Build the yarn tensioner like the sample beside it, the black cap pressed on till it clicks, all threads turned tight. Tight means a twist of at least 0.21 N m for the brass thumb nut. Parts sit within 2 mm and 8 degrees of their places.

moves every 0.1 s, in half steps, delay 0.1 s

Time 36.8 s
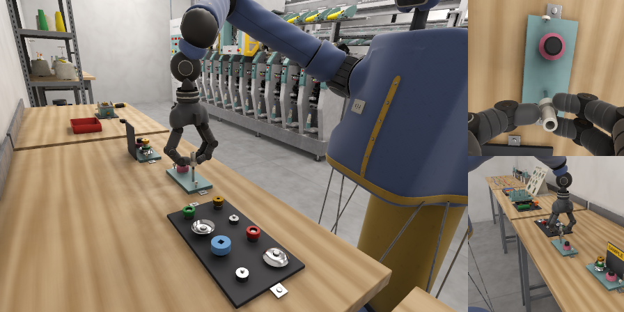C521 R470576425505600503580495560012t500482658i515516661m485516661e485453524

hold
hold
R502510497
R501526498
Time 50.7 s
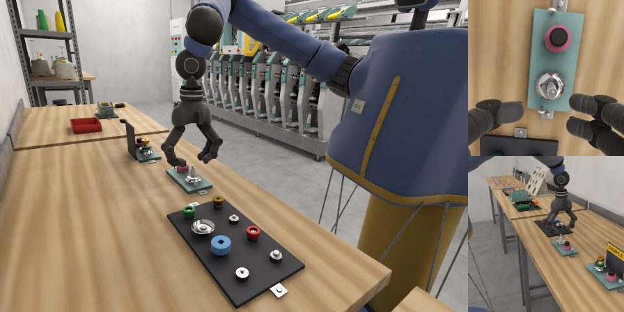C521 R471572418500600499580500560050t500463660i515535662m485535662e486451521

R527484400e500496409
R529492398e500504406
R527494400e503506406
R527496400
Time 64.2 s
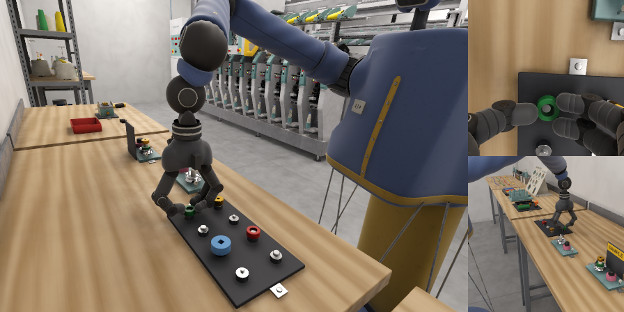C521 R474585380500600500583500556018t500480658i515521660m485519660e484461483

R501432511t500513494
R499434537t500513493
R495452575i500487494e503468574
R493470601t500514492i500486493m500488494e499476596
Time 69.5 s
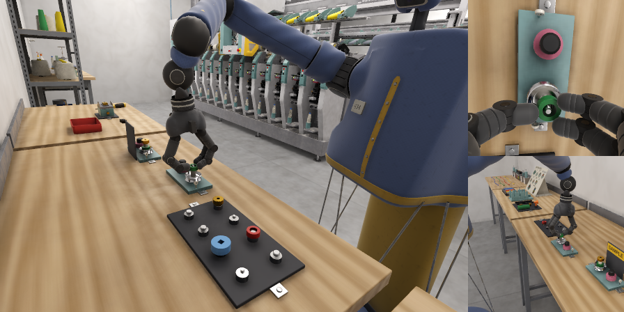C521 R470580425511599507582487556017t500480658i515522661m485518660e483457519

hold
R501498496
R502500497
R504502498
hold
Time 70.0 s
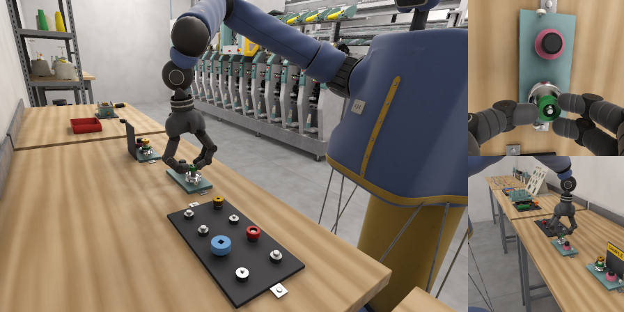C521 R470580425511599507582487556017t500480658i515522661m485518660e483457519

hold
R503498500
hold
R503500500
R504508498
R504516498
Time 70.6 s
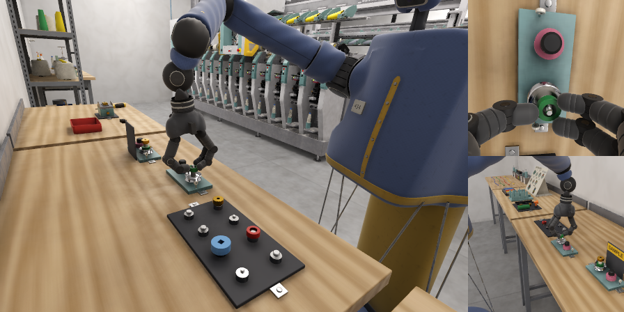C521 R470581425511599507582487556017t500480658i515522661m485518660e483458519

R501516498t500517489
R501512498
hold
hold
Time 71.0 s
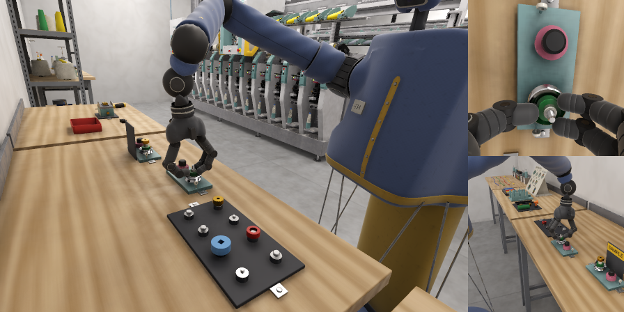C521 R470584425511599507582487556017t500481658i515522661m485518660e482460519

hold
R503498500t500509495i500491496m500494498
R503496500t500500501i500499500m500499500e501496498
R503494500t500498500i500501500m500502500
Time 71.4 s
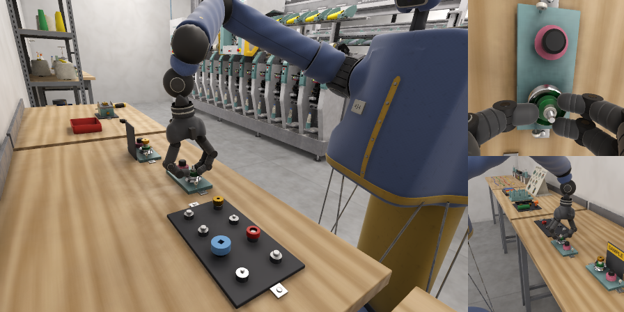C521 R470584425511599507582487556017t500480658i515522661m485518660e482459519

R502490497t500497500i500503500m500503500
R502476497t500496500i500505500m500505500
R504458498t500496500i500502500m500504500
R510442490499502502500i500500499m500503500
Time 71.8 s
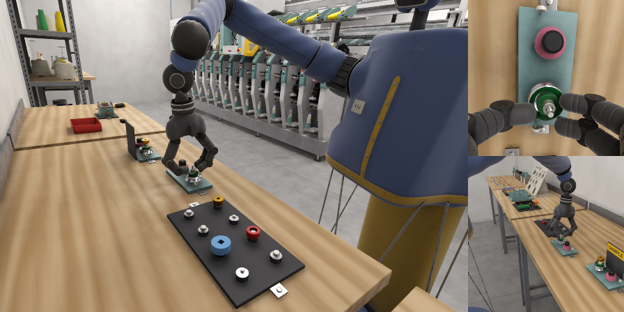C521 R470579425511599507582487556025t500476658i515525661m485522660e484456519

R517436475498504503500
R536450444498506506500e512474469
R554470418497506508500e506484444
R562484404495508509500e502496433
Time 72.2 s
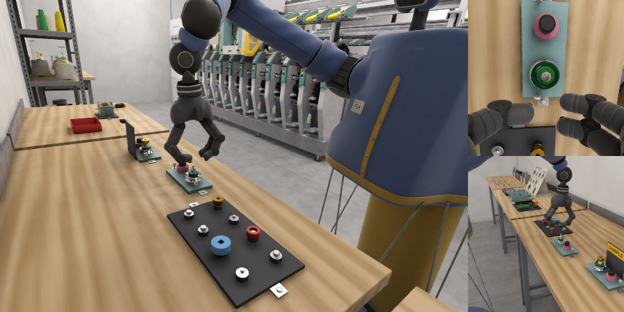C521 R475569416508600505584491553027t500475658i515525660m485524660e486451516

R564494405494508511500e500502432
R559504414495506509500e500508432
R552508424495506506500e500512434
R535522449e496518456
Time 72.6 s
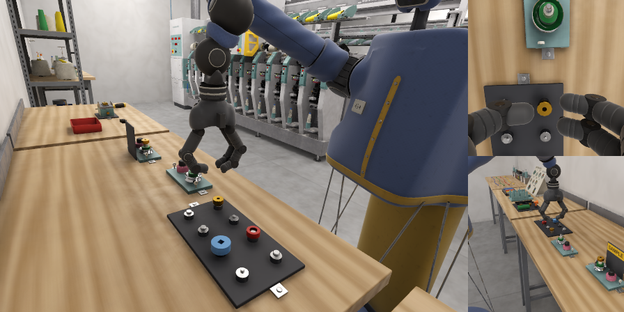C521 R489570394500600501588499548027t500475658i515525660m485524660e487450497

R516528477497502500500
R505520494
R501504498499500502500
R503498500
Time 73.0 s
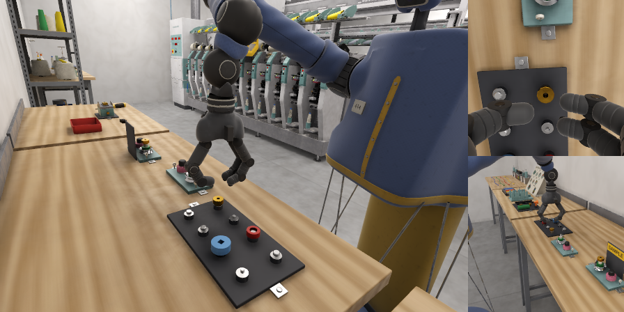C521 R491574391500600500588500547027t500475658i515525660m485524660e486453494

hold
R501502498
R500522500
R499544502
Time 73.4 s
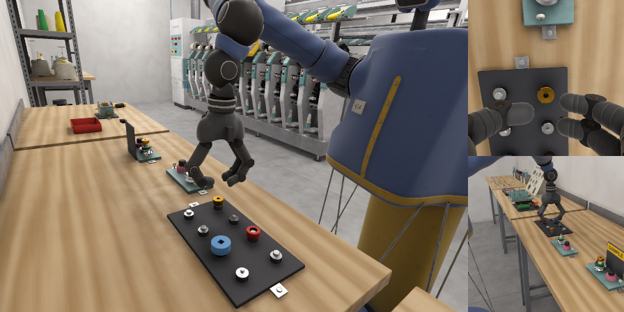C521 R491576391499600500588501547027t500475658i515525660m485524660e485454493

R500548500500500497500
R501536498
R503522500
R504514501
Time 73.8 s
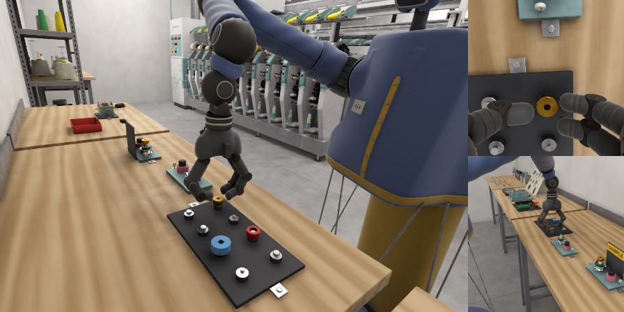C521 R490585391501600500588499547027t500475658i515525660m485524660e483460492

hold
R501500498
hold
hold
Rt500505501i500495500m500495500
